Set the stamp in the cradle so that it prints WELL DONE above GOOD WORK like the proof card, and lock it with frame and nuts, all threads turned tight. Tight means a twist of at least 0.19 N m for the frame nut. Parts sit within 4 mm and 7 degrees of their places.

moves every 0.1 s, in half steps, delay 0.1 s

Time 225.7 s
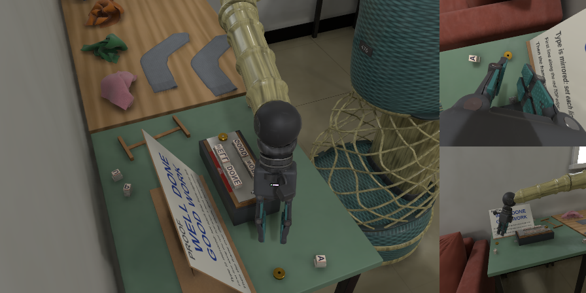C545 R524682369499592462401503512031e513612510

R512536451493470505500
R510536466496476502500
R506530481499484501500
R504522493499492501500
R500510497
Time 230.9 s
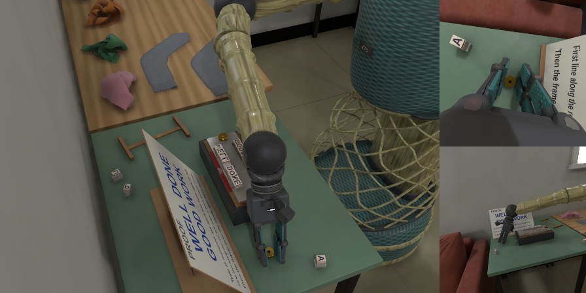C545 R523699369507590458401501485024e509628511

R500502500500500500500
R500502500
hold
hold
R500490500501498501500
R500478500502494504500
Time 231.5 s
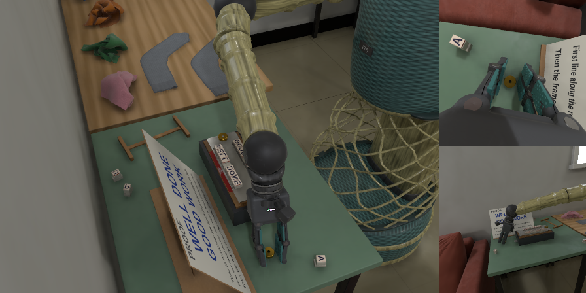C545 R523699370506591458401500485031e509627512

R501468501505480510500
R503468503509464517500
R503476503512446525500
R504488504515432528500
R505496507518424528500
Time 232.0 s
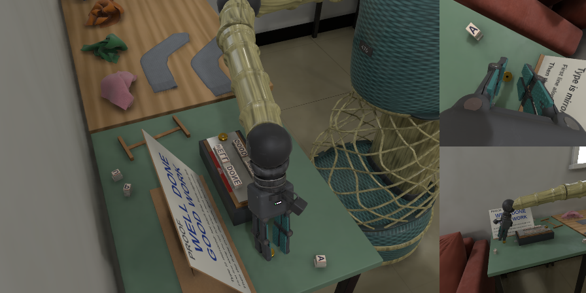C545 R524692370505594467413488452031e512623509

R506500505519422526500
R504500504521420522500
R506498505521420519500
R505498507519426515500
R503496506517434511500
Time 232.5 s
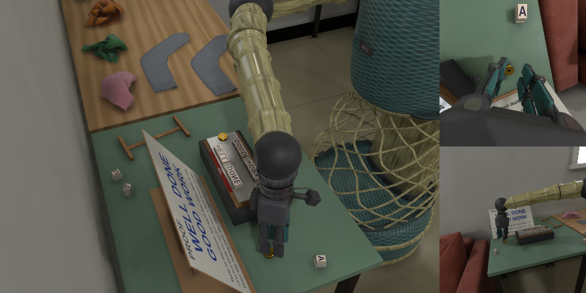C545 R525692372502599488473489404031e519623499

R503500503516446506500
R503504503512458505500
R503510503507474504500
R501512501504488501500
R500508500
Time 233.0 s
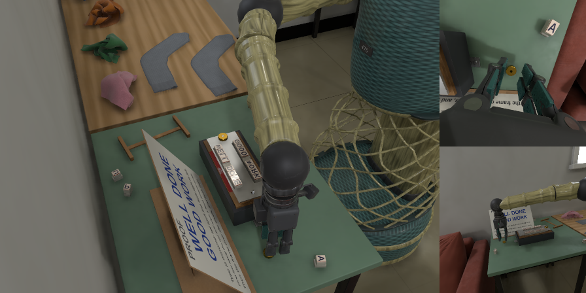C545 R526692373500600499513499401031e525623493

R500502500500498500500
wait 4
R500500500
hold
hold
R500510500
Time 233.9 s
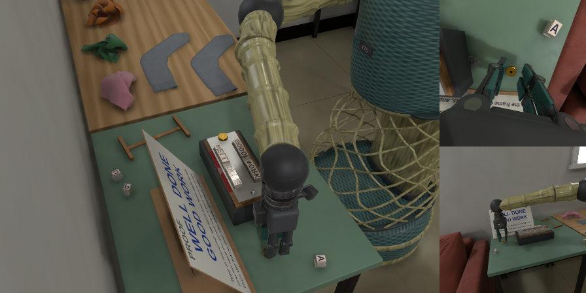C545 R525693373500600500515500401031e525624492

R501522501
R501530501
R500530500
R500522500
R500512500
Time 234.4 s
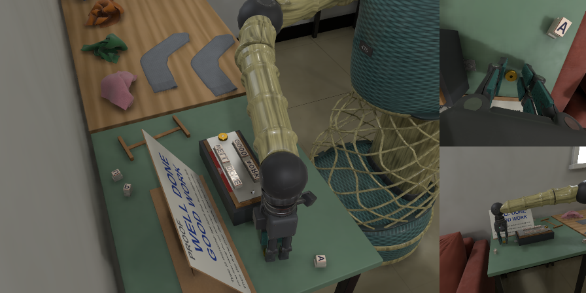C545 R526699373500600500515500401031e525627492

R500504500
R500502500
R500502500500500500469
hold
hold
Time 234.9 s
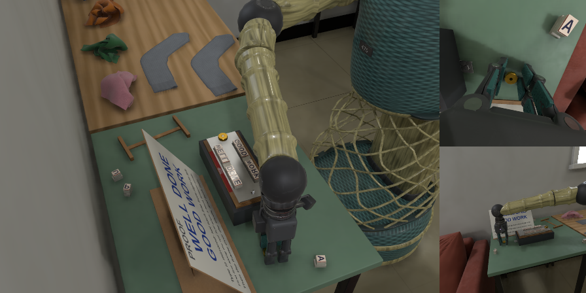C545 R525701373500600500515500401029e525628492

hold
hold
hold
R501488501
R500474506
R496452516
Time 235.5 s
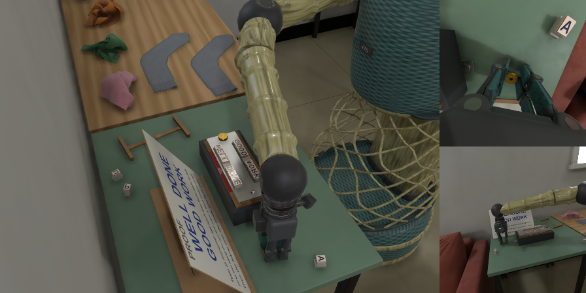C545 R526700373500600500515500401024e525628492

R493434531
R485426557
R482428579501502499500
R481438589
R481456586501502499500
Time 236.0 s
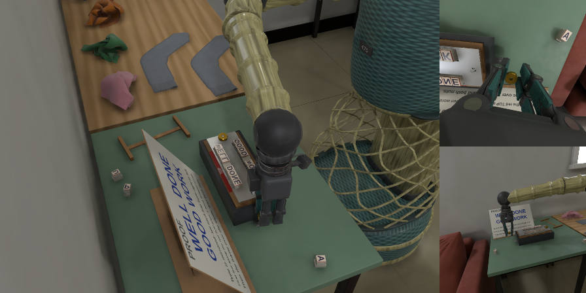C545 R522682387500600499514499401024e516616505

R483482574503502500500
R487500559
R491512536
R495516514
hold
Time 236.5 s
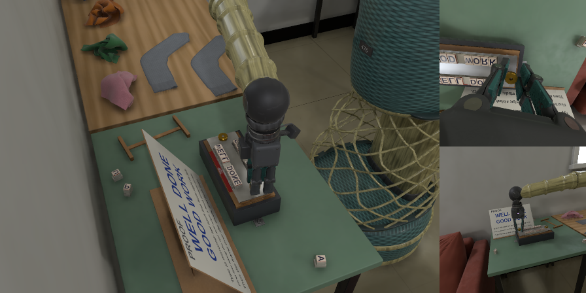C545 R519680403500600500513500401024e506611521

R500504500
R501500501
hold
hold
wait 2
R497502500
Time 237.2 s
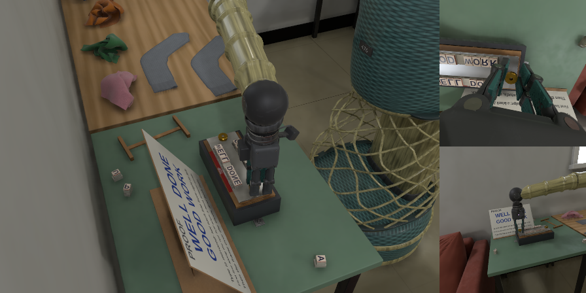C545 R519681403500600500513500401024e506612522

R497504500
R497506500
R500506500
R500506500
R500508500
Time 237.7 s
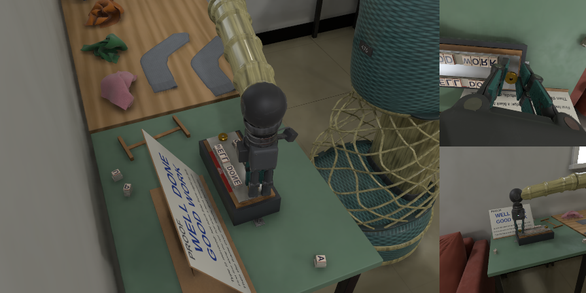C545 R518682403500600500513500401024e506613522

R500508500
R503508500
hold
R500502500
hold
hold
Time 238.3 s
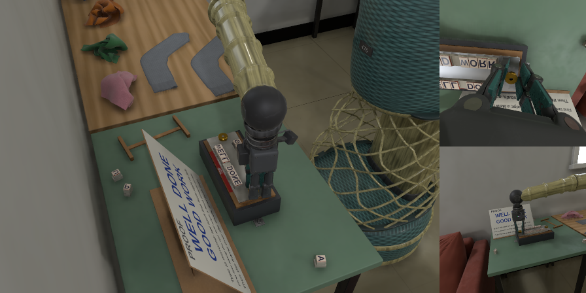C545 R518684403500600500513500401024e505614521

R500500497500528500504
R500500494500558500500
R498500493500580500500
R497500492499596499500
R494500492499604499500
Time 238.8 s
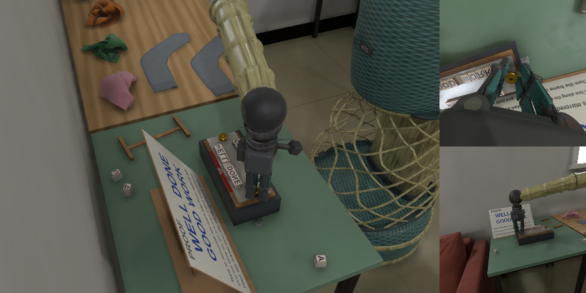C545 R518684402500600500465500406024e507612520

R493500493500604500500
R491500495500604500500
R491500495500604500500
R491500498500604500500
R490500499500606500500
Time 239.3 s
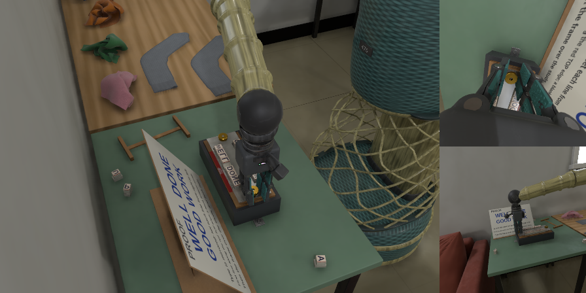C545 R516684400500600500402500479024e509607518

R490500502500606500500e513468495
R490500505500604500500
R492502506500600500500
R493502505500582500500
R496502504500558500500
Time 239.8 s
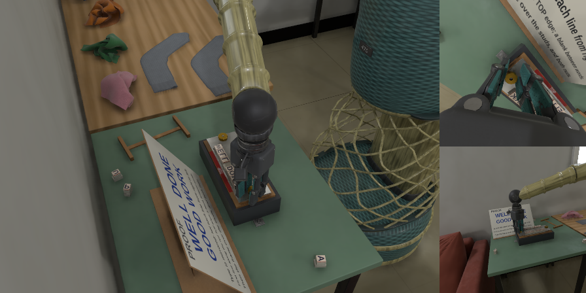C545 R514684401500600500428500569024e512599518

R497500503500534500500
R499502501501510501510
R501502499501476501505
R504500496500446500500
R505498494500420500500
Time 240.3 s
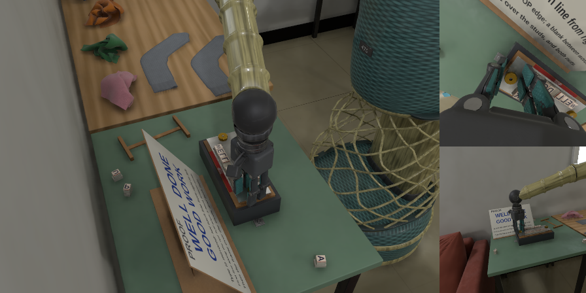C545 R513684401499600500438500578034e513597517

R507498495500404500500
R511500497500396500500
R510500498500394500500
R510500501500396500500
R510500501500396500500
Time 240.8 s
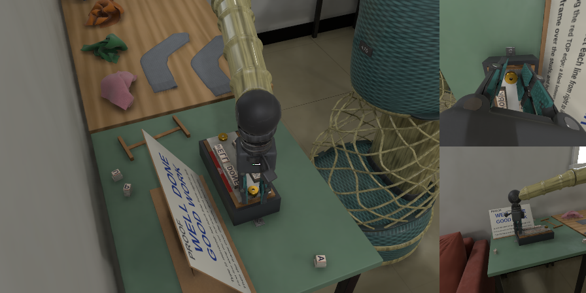C545 R516684400500600500400500490030e510604518

R509500502500396500500
R509500505500396500500
R506500508499396501500
R506498508499394501500
R505500510501398501500
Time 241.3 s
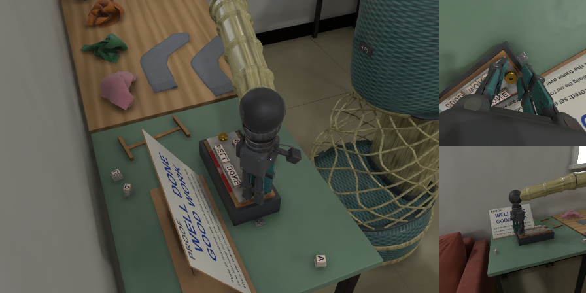C545 R518684402500600500455500411030e507611520

R503500508501418501500
R500500506500442500500
R500500503500468500500
R500500500500492500489
R501500496500522500500
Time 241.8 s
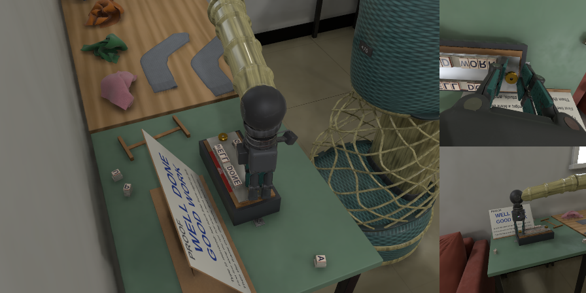C545 R518684403500600500511500401030e505614522

R501500496500552500500
R500500492500580500500
R497500492501598499500
R497500492500604500493
R494500492500604500504
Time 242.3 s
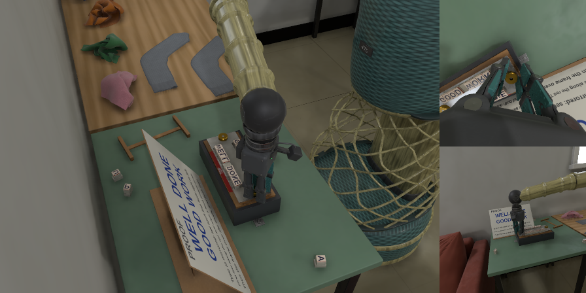C545 R518684401500600500447500415024e507611520

R493500493500604500500
R491500495500606500500
R491500498500606500500
R490500499500604500500
R490500502500604500500
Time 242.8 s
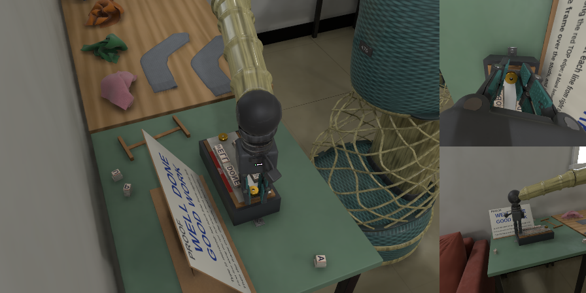C545 R515684400500600500400500500024e510605518

R490502505500604500500
R490502505500600500500
R493502505500582500500
R496502504500560500500
R497502503501534501500
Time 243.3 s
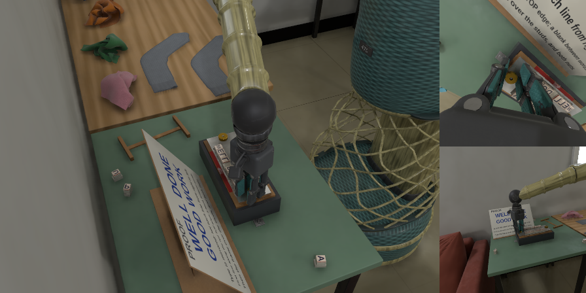C545 R514684401501600500432500574024e512599518

R499502501501514501500
hold
hold
R501500499500472500510
R503500497500442500505e496512499
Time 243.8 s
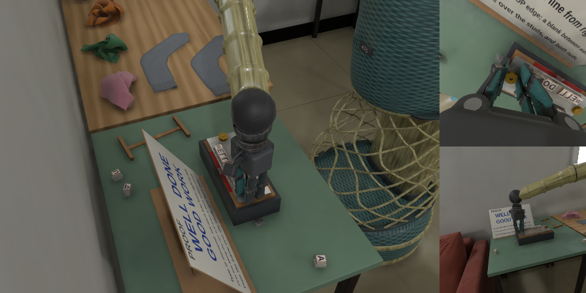C545 R513684401500600500443500582024e512598518

R504500496499418501500
R508500494499402501500
R511500497500396500500
R510500498500396500500
R510500501501396501500
